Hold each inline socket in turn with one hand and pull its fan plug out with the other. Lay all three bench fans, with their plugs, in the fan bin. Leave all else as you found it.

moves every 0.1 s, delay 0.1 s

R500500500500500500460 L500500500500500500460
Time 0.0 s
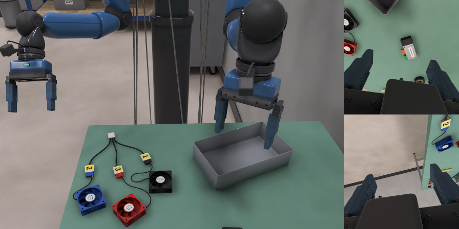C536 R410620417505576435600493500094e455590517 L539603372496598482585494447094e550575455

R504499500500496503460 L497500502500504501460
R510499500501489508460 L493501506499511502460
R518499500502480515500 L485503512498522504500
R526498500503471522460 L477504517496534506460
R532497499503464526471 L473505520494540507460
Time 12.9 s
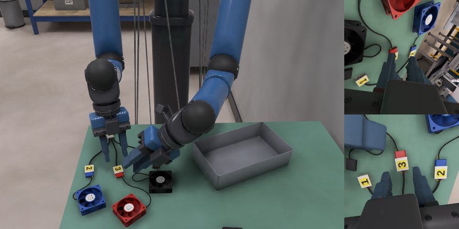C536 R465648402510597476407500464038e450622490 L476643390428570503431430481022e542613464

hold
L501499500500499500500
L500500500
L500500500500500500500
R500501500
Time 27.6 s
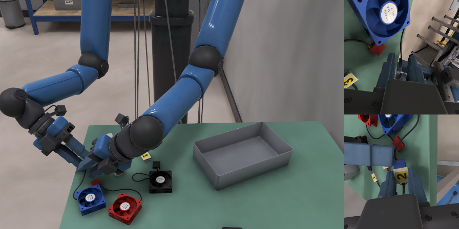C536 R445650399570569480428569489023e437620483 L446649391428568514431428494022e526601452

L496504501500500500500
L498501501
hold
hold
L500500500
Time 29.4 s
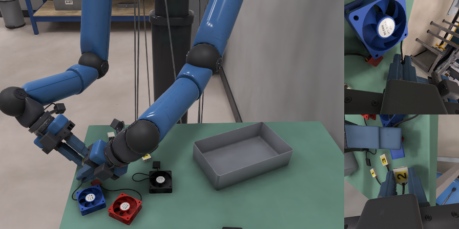C536 R445650402570570484428569488023e437620484 L445651387428568511431428494004e525598450

hold
R501500499499500504500 L502500500499501498500
R501500499498499508500 L504501500498502496500
R501501499497499515500 L506501501497503493500
R502502498497498520500 L509502501496505491500
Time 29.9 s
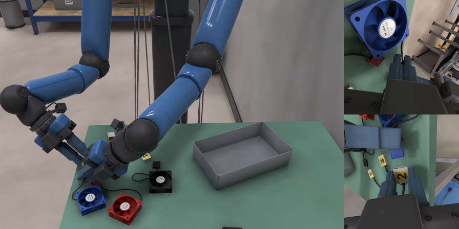C536 R445650402563575483423562486023e439620485 L446651387431572511428431497004e525598450

R503503498497498523500 L510502500495506490500
R502505498496498524500 L511502500495506489500
R501506498495497524500 L511502500495505489500
R501506498496497524500 L510502500495505490500
R501506498496498520500 L509503500496505491500
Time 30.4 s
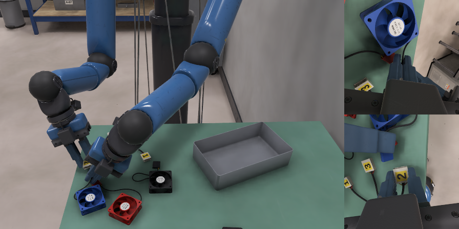C536 R446653401526594478405521479023e445622489 L452652387447584510416447511004e523597450

R501508498497499516510 L508504499496505492515
R501509499498499510500 L505504500497503494500
R501507500499500504500 L502504500499501497500
R500503500500500501500
hold
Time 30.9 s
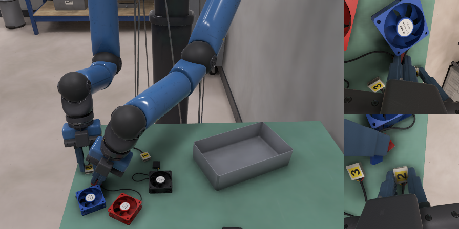C536 R446656400506597475403500477027e447622491 L454655387457590509412456518004e521596450

R500500501
hold
hold
hold
hold
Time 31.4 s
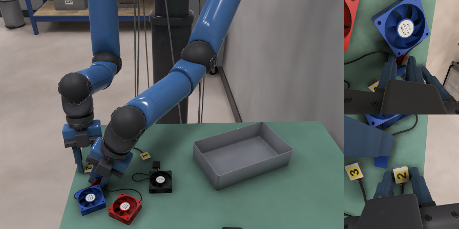C536 R446656400506597475403500477033e447622491 L455654387457590509412456518019e521596450

hold
hold
hold
hold
hold
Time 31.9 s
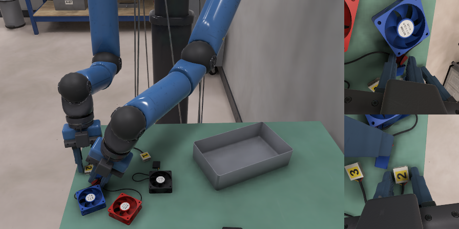C536 R446657400506597475403500477033e447622491 L455654387457590509412456518019e521596450

hold
R501492498499499500500 L503494500
R501484494497498499540 L507487499500500499530
R504480482492494497540 L517480498498500499500
R506479470486490495540 L527477498497499500500
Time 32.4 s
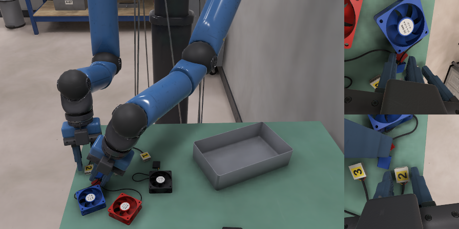C536 R447652398508596472403500474033e446622489 L457651387458590508411457518020e523598451

R508480461482487493540 L539482499496498499500
R509483458480486492540 L549488499494497498500
R507487466483488494528 L551493499493497498500
R505492478489492496500 L551494499493497498500
R502496489494496497500 L552494500493497498500
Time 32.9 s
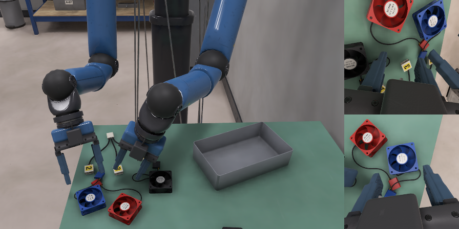C536 R451644380526582450411500454078e445621485 L478643386460591498410461518049e534607458

L554494500492497498500
L556494499492497497500
L556494499492496497500
L556494499492496498500
L555494499493497498500
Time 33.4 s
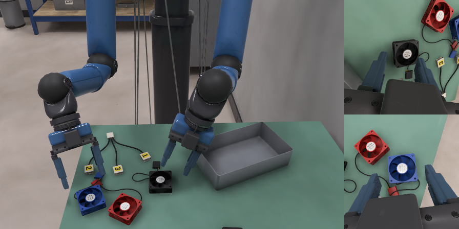C536 R451643377530579446413500451078e444621484 L511639386464591480407468517049e549616471

L555493499493497497500
L555493499492496497500
L556493499492496498500
L556493499492497498500
L556493500492497497500
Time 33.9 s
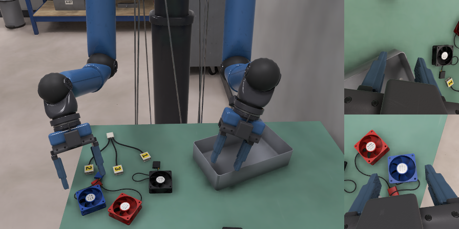C536 R451643377530579446413500451078e444621484 L542635385470588464405473516049e557619478

L554493499492496497500
L552494499492496497500
L551493499493496498500
L552493499493496498500
L554493499492497497500
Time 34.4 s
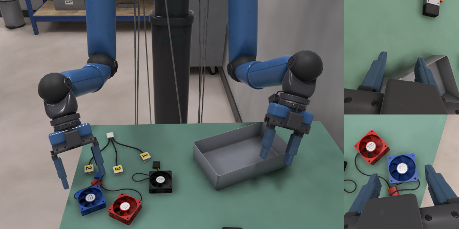C536 R451643377530579446413500451078e444621484 L571632385476583450403480513049e564620482

L554493500492497497500
L551493500493496498500
L538494500495497498500
L524496500497498499500
L511498500498499499500
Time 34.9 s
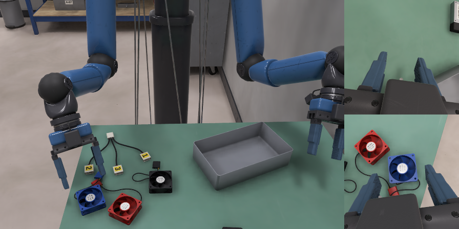C536 R451643377530579446413500451078e444621484 L597628385482577439402485510049e570619482

hold
L500500500
hold
R501500500
R503502496
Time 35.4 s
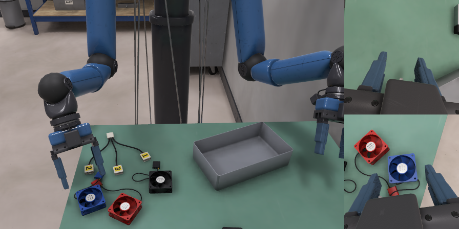C536 R451643377530579446413500451078e444621484 L599628385483576438401486509049e570619482

R505506492500501500500
R506511489
R506515488500501500500
R504517492
R502517497500501500460
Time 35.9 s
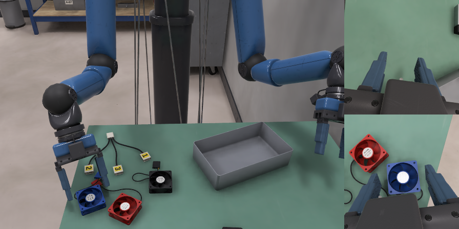C536 R454650372530579446412500452078e445620481 L599628385483577438401486509049e570619482

R500513500500500500460
R500508500500500500460
R499504500500500500460
R500501500500500500490
R500501500500500500490
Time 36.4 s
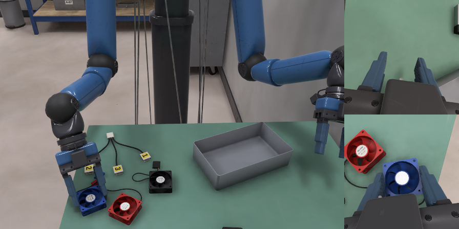C536 R454654371530579446412500452059e445620482 L599628385483576438401486509049e570619482

R499501500500500501490
hold
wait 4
R500498501
R500493501
R500483500
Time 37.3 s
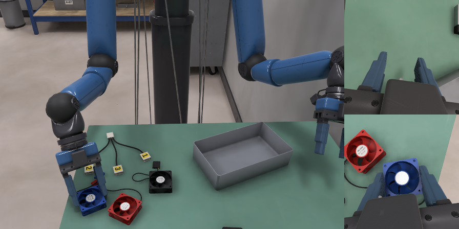C536 R454653372529579446412500452059e445620482 L599628385483577438401486509049e570619482

R500474502
R502464504
R506457507
R514456510
R523458512
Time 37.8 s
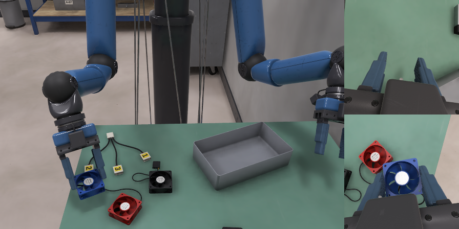C536 R456635374529579446412499452059e445619479 L599628385483577438401486509049e570619482

R534463513
R544468514500500499500
R550473514
R553477513
R555478513
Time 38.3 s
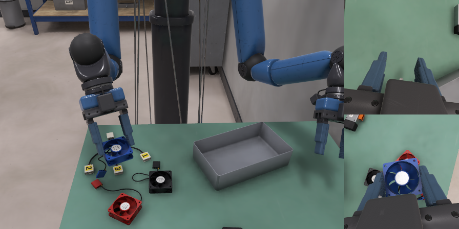C536 R478617381529579446412499453059e453618477 L599628385483577438401486509049e570619482

R555477514
R555478514
R555479513
R555482514
R556485514
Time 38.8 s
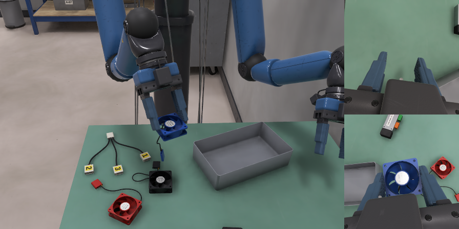C536 R509605389529579446412500453059e467614472 L599628385483577438401486509049e570619482

R557489514
R557493515
R557495515
R555496514
R547497512
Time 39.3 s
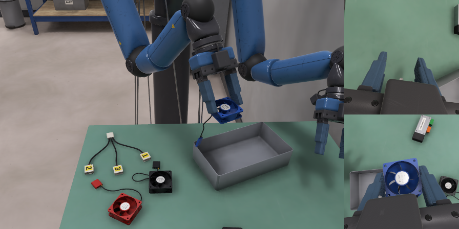C536 R540601397529579446412500453059e484608471 L599628385483577438401486509049e570619482

R538497510
R526498507
R515499504
R506499502
hold
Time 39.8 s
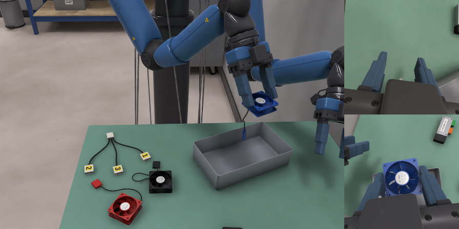C536 R556600401529579446412500453059e491604472 L599628385483577438401486509049e570619482

hold
R500500500
hold
hold
hold
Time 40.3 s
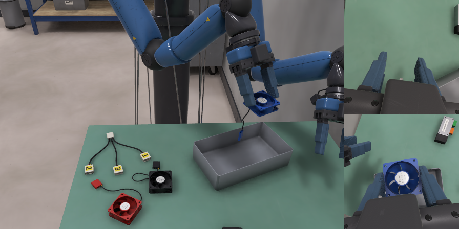C536 R556600401529579446412500453059e491604472 L599628385483577438401486509049e570619482

hold
hold
hold
hold
hold
